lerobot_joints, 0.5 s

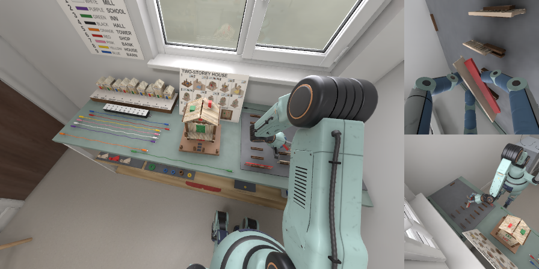R joints -5 43 110 -92 53 24, 498 -148 824, 29 -77 -57, 54 62 -57, 30, tips 0 -22 146, 22 13 146, -19 8 145. Torso joints 244. Base. Camera 43 225 1478, 53 11 -84, 21 -98 0
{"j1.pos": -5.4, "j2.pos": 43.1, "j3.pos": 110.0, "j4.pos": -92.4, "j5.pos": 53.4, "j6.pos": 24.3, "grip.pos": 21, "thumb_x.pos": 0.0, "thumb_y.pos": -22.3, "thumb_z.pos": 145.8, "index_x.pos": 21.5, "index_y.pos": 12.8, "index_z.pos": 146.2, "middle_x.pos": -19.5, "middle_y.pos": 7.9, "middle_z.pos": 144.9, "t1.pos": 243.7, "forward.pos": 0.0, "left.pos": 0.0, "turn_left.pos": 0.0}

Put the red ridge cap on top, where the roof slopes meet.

{"j1.pos": 7.3, "j2.pos": 35.0, "j3.pos": 107.5, "j4.pos": -65.7, "j5.pos": 31.3, "j6.pos": -0.5, "grip.pos": 10, "thumb_x.pos": 0.0, "thumb_y.pos": -18.4, "thumb_z.pos": 144.5, "index_x.pos": 13.6, "index_y.pos": 6.4, "index_z.pos": 142.6, "middle_x.pos": -15.0, "middle_y.pos": 8.4, "middle_z.pos": 143.4, "t1.pos": 243.8, "forward.pos": 0.0, "left.pos": -0.2, "turn_left.pos": 0.0}
